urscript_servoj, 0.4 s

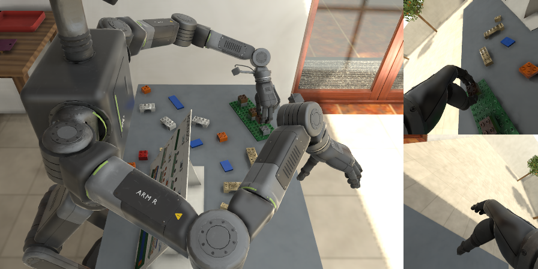R joints 83 37 -75 96 -126 81 -123, 568 -146 1047, 0 0 -100, 100 0 0, 96, tips 15 -12 123, 21 106 124, 4 106 125, -13 107 122, -28 104 102. L joints 63 54 -77 68 115 -60 -74, 503 323 838, -1 0 -100, -29 96 1, 26, tips 15 -28 124, 23 -69 125, 6 -69 125, -10 -43 56, -22 -41 51. Torso joints 335. Base. Camera 258 -676 1688, 1 73 -69, 100 -1 0
servoj([1.4553, 0.6401, -1.3060, 1.6762, -2.2033, 1.4121, -2.1410]) # right
rq_move(0) # right
set_thumb([0.015, -0.012, 0.123]) # right
set_index([0.021, 0.106, 0.124]) # right
set_middle([0.004, 0.106, 0.125]) # right
set_ring([-0.013, 0.107, 0.122]) # right
set_little([-0.028, 0.104, 0.102]) # right
servoj([1.0913, 0.9360, -1.3471, 1.1806, 2.0104, -1.0410, -1.2916]) # left
rq_move(187) # left
set_thumb([0.015, -0.028, 0.124]) # left
set_index([0.023, -0.069, 0.125]) # left
set_middle([0.006, -0.069, 0.125]) # left
set_ring([-0.010, -0.043, 0.056]) # left
set_little([-0.022, -0.041, 0.051]) # left
set_torso([0.335])
set_base([0.000, 0.000, 0.0000])

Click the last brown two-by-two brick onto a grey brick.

servoj([1.4559, 0.6414, -1.3054, 1.6789, -2.2025, 1.4137, -2.1401]) # right
servoj([1.0636, 0.8561, -1.3375, 1.0570, 2.0021, -0.9986, -1.3039]) # left
rq_move(225) # left
set_thumb([0.017, -0.056, 0.114]) # left
set_index([0.022, -0.054, 0.121]) # left
set_middle([0.006, -0.056, 0.121]) # left
set_ring([-0.011, -0.044, 0.055]) # left
set_little([-0.021, -0.041, 0.051]) # left
set_base([0.000, 0.000, 0.0001])
